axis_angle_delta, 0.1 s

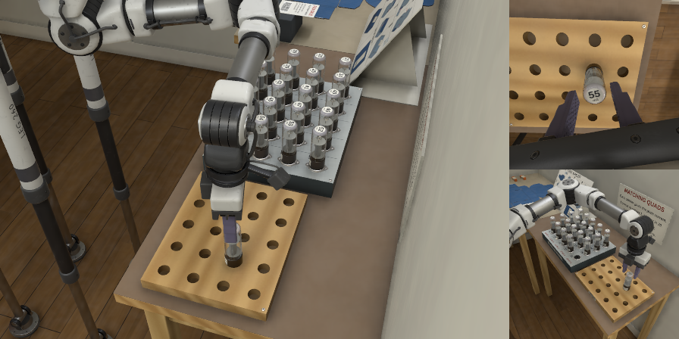R 654 -291 120, 1 -1 -100, 23 -97 1, 42. Base. Camera 879 -885 861, -21 69 -69, 96 28 -1

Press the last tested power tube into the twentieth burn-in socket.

position: 0.1 0.0 -3.0; rotation: -0.15 -0.77 -0.63 0.1
base: 0.0 0.0 0.0
